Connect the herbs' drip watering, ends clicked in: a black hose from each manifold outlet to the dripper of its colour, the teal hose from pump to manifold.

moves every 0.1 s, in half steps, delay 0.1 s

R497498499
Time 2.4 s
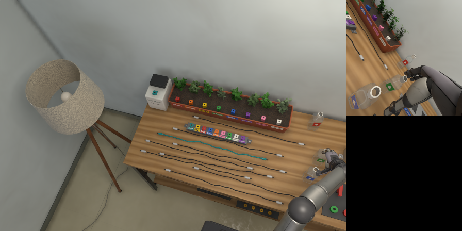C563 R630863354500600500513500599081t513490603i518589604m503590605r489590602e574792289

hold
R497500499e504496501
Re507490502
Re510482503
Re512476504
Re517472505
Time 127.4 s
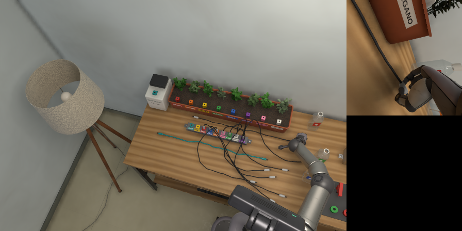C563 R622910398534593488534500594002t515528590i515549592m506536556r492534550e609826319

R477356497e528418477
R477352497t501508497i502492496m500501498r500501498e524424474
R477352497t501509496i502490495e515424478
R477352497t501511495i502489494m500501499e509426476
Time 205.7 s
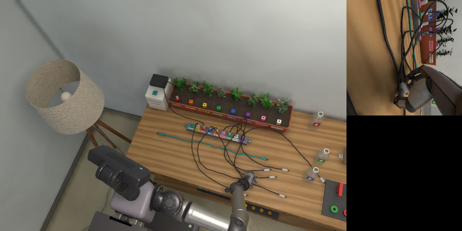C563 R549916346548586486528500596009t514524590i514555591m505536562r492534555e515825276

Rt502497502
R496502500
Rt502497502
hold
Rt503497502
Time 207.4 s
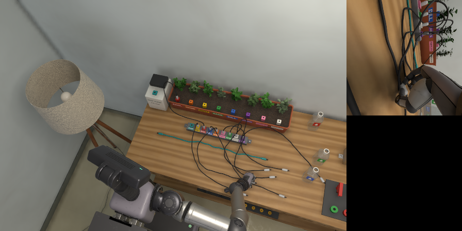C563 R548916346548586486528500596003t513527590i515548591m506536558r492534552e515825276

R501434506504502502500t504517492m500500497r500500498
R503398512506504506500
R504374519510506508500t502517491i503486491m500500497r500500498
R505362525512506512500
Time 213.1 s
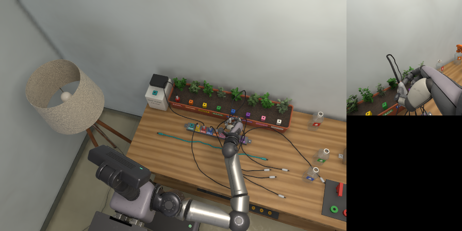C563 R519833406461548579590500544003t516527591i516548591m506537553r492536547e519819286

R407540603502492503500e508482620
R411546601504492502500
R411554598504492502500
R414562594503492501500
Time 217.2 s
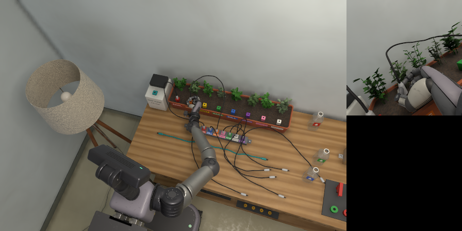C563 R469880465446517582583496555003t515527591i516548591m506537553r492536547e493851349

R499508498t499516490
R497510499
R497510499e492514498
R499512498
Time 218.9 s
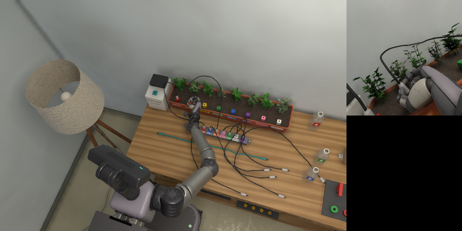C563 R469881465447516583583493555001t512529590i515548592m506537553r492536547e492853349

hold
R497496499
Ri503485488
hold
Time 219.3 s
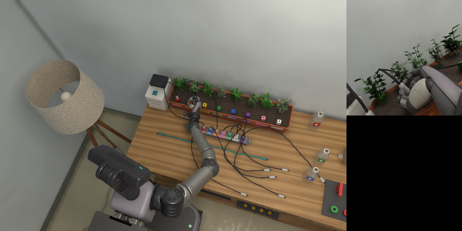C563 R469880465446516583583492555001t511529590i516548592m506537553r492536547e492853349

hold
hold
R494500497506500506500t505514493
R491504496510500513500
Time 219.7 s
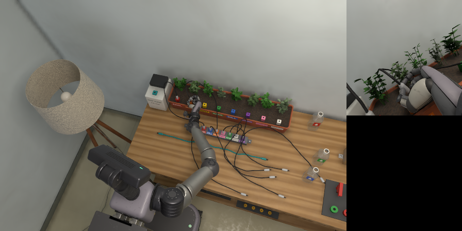C563 R469879465446516583583492555001t511529590i516548592m506537553r492536547e492853349

R487506494513500518500
R488504495513500518500
R491508496510498513500
R494510497
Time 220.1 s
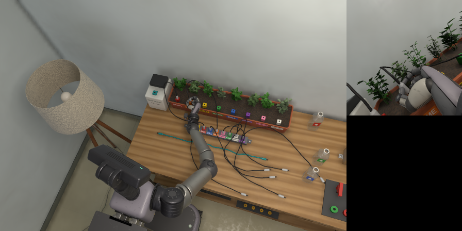C563 R468880465445506584584497555001t513529590i516548592m506537553r492536547e490856348

R496510498
R499510498
R497510499
R497510499
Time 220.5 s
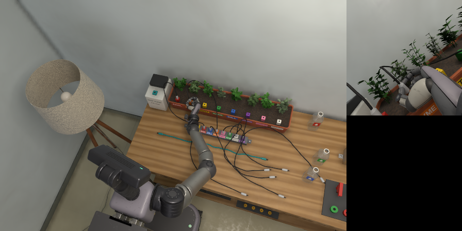C563 R467881464445503583583497555001t513529590i516548592m506537553r492536547e489857348

hold
hold
hold
R497506499497500499500
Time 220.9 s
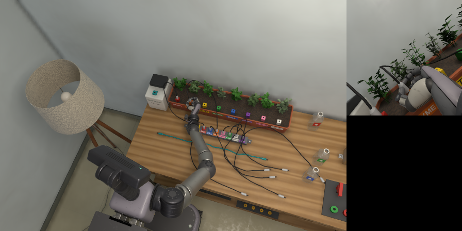C563 R467882464445503583583497555001t514529590i516548592m506537553r492536547e488857349

R499506498490502494500
R502506499482502490500
R502506499478500485500
R504506500475500485500
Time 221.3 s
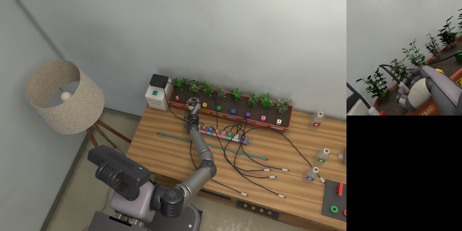C563 R468882465446509584584497555001t514528590i516548592m506537553r492536547e489856348

R504506500474500483500
R507506500474500483500
R506508499
R505508497489500493500
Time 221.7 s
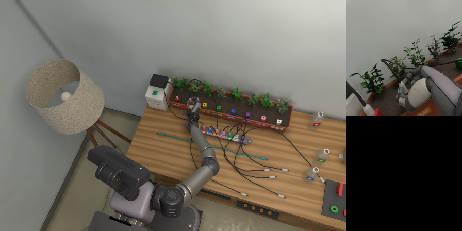C563 R469883465447525581583497555002t516528590i516548592m506537553r492536547e493851350

hold
hold
R501506497
hold
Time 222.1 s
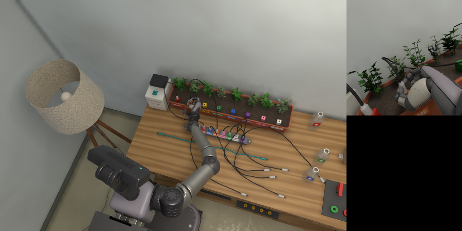C563 R469883465448528580583497555002t516528591i516548592m506537553r492536547e494848350

hold
R498510497t500518490i503482485
R496514498t500519490
R495518496i504481484
R494522497
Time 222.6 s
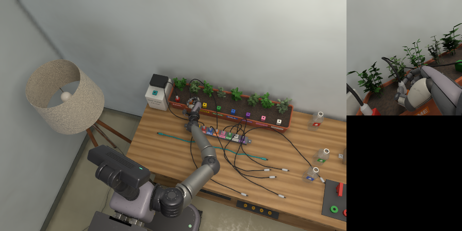C563 R469883465448528581584497555002t517528591i516548592m506537553r492536547e494849350

R494524497t500519489
R493526495
R493524495
hold
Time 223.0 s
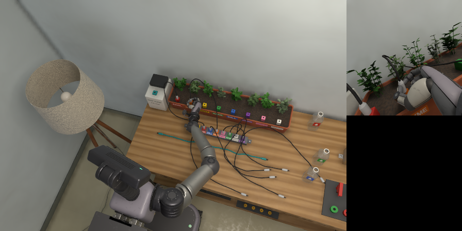C563 R469884465448528581584497555002t518528590i516548592m506537553r492536547e493849351

Rt499519488i504482487
hold
hold
hold
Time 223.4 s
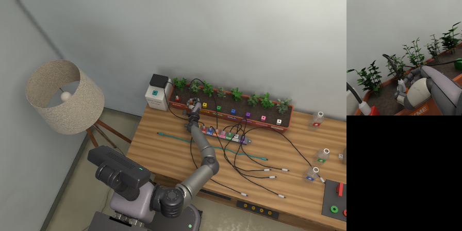C563 R469885465448528581584497555001t520529590i516548592m506537553r492536547e493850351

R494510497t498513492i503486491e499508494
R496504498t500504498i501495498
R497498499t500499500i500501500
R497492499t500497500i500502500
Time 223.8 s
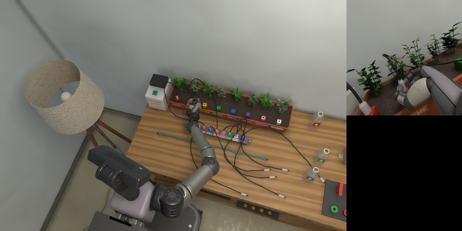C563 R469885465448529580584497555001t520529590i515549592m506537553r492536547e493850350

R498484501497500499500t499496500i499503500
R497476502495500499500t500495501i500504500
R497474502493500500500t500496500
R497474502493500500500t498499500i500503499m500499504r500499503
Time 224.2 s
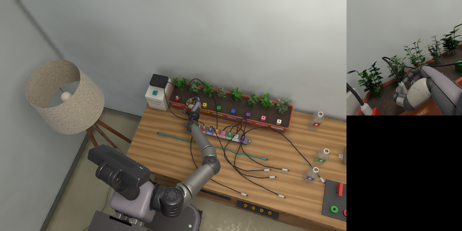C563 R469882465448531580583498555008t520524590i515553592m506537553r492536547e494848350

R498482501495500499500t496500500m500499506r500499504
R498488501m500499507r500499505
R497494499497500499500t497500500m500500505r500499505
Rt498500500m500500503r500499504
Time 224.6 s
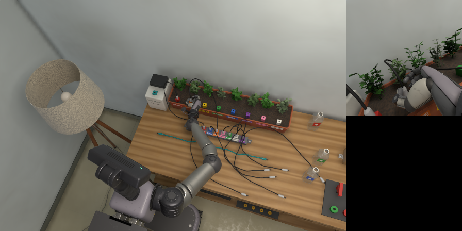C563 R469880465448533579583499555009t516524590i515555591m506536559r492534552e495844351

Rm500501502
hold
Rr500500501
hold
R498498501
R498496504
hold
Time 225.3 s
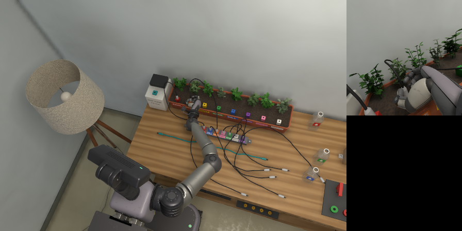C563 R469880465448534579583500555010t515524590i515555591m506537562r492534556e496844351

hold
hold
hold
Rt500505500i500495500
hold
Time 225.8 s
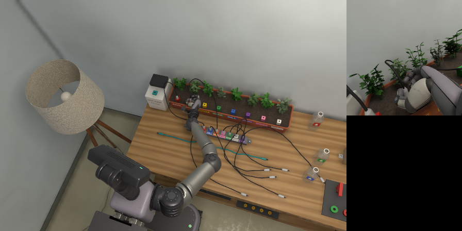C563 R469879466448534579583500555009t515524590i515555591m506537562r492534556e495844352

Ri500495500
Ri501495500
Ri501495500
Rt500497500i501495500
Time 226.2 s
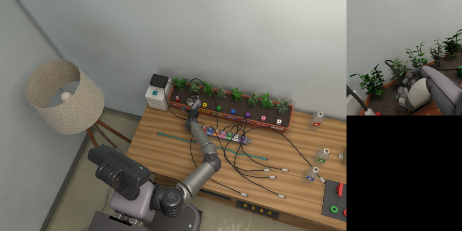C563 R469879466448534579583500555001t515529590i515549592m506537562r492534556e495844352

Rt500496500i501495500
Ri500495500
Ri500496499
Ri501495498
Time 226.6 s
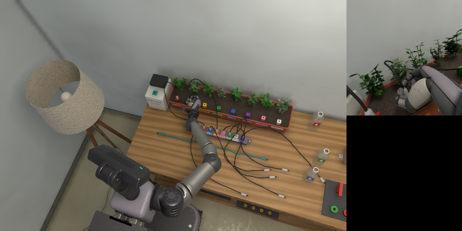C563 R469879466448534579583500555002t515525590i516543592m506537562r492534556e495844352

Rt500505498i501496497r500500499
Rt501513495i502491493m500500498r500500498
Rt502519490i503486488m500500497r500500497
Rt502518491
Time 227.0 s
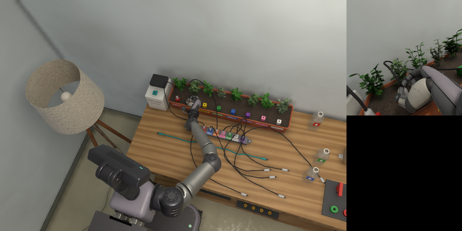C563 R469879466448534579583500555000t515527590i517541591m506537561r492534554e495844352

Rt501513494i503489492m500500497r500500498
Rt500509497i501492495r500500498
Ri502492495m500500497r500500498
Rr500500498
Rt501510496i502491494m500500497r500500498
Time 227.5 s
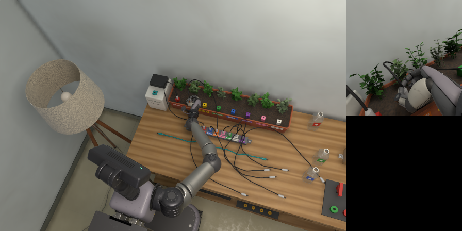C563 R469879466448534579583500555000t515528590i517541591m506537557r492534551e495844352

Rr500500498
Rm500500498r500501498
Rm500500498
Rm500501498r500501499
Rr500501499
hold
R499502498
R499506498r500501499
R499510498
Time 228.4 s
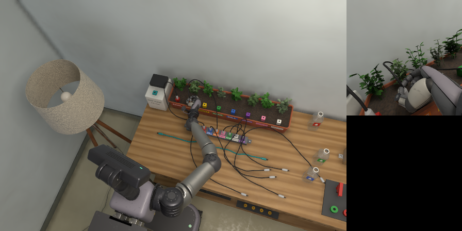C563 R469879466448534579583500555000t515528590i516541591m506538553r492535547e495844352

R499514498500498500500t500511495i502490493
R499518498t501513494i503489492
R497520499t501515493i503487491
R497524499t501517492i503486490
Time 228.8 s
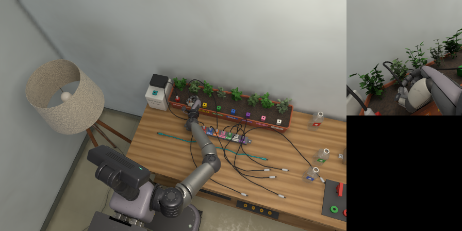C563 R469880466448533579583499555000t515528590i516541591m506538553r492536547e495844352

R497528499t502518491i504485488
R498532501t502520489i504484486
R498534501
Ri504484487
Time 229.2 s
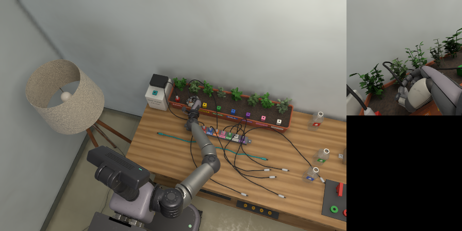C563 R469880466448532579583499556000t516528589i517541590m506538553r492536547e494845352

Ri504484488
hold
hold
R497516499t501517492i503486490m500499501r500500501
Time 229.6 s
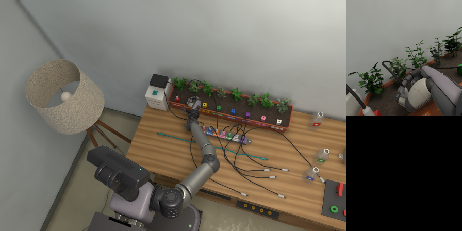C563 R469881466448533579583499556000t516529589i517541590m506538553r492536547e494845352

R497508499t500507497i501498497m500498503r500499504
R497500499t499496502i498513501m500500505
R501492497t499491502i498518502m499500507r500498506
R513480483t498489502i496518502m499501506r500498506
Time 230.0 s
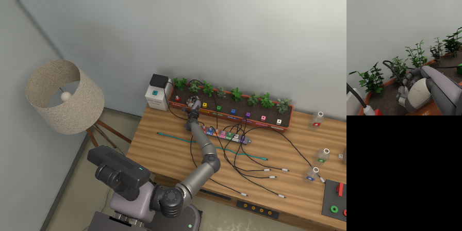C563 R468881466447534578583500556001t515528590i517547590m506537556r492535550e494845352

R523464464i498509501m500500505r500499504
R533450446t499498500i499502500r500500502
R537436437m500499501
R532426428e567456433
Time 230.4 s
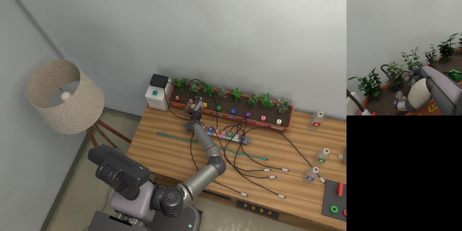C563 R473875460448533578583500555017t513519591i514559592m505537562r492534555e500841348

R522420420
R503426410
R487434403
R473448398
